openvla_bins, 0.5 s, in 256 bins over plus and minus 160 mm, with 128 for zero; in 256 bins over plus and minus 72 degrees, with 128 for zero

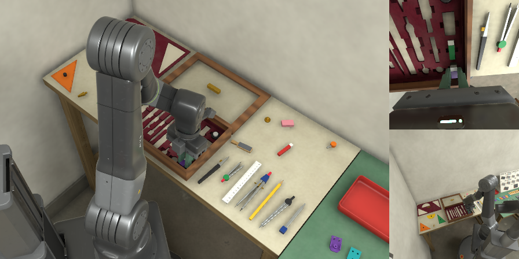R -28 92 1329, -7 67 74, 76 52 -40, 15. Base. Camera 1148, 0 -61 -79

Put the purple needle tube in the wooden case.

128 129 130 129 127 127 0 128 128 128
